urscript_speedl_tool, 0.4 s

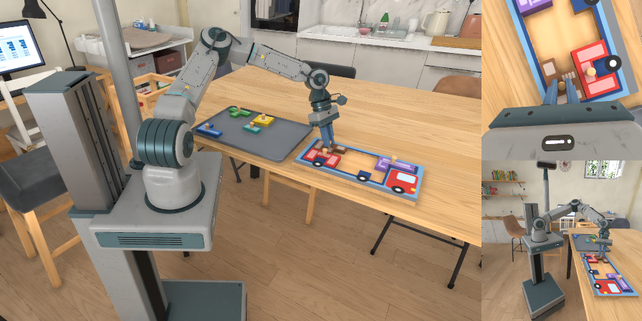R 305 517 877, 26 92 -29, -75 0 -66, 15. Base. Camera 555, -1 56 83, 100 2 0

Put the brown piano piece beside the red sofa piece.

speedl(in_tool([0.000, 0.000, 0.001, 0.00, 0.00, 0.00]), a=5)
rq_move(178)
set_base([0.000, 0.000, 0.000])
